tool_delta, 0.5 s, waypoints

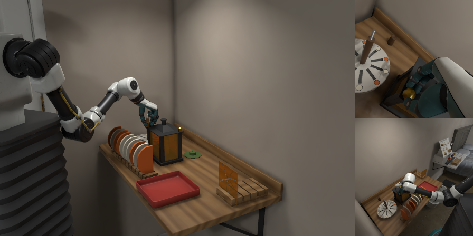R -145 494 1491, -1 100 1, 83 1 56, 15, tips 15 32 124, 23 62 125, 6 60 125, -10 42 56, -22 41 51. Base. Camera 666, 0 30 95, 100 1 0

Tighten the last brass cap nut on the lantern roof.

R500501500499499618486t502510498i499495499m500495498r500501499l500501499 B500500500
